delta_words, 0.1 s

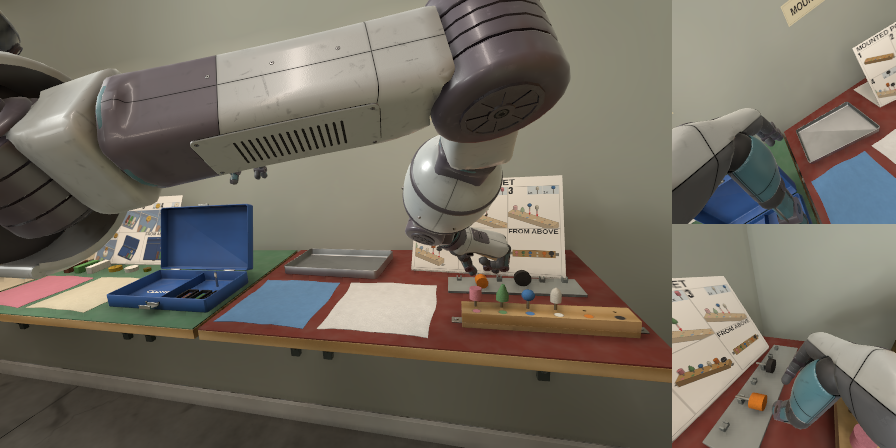R 336 330 846, 20 81 55, 97 -7 -24, 17, tips 21 32 153, 23 84 155, 9 54 93. L -254 59 1028, 0 100 0, -32 0 -95, 119, tips 22 14 152, 30 -130 154, 6 -130 154. Base. Camera 412, -2 21 98, 100 9 0

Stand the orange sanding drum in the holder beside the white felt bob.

R left 5 down 4 away 9 tipaway 5 cw 4 tipleft 2 close 1t500500500i500500500m500500500 L right 0 B500500500
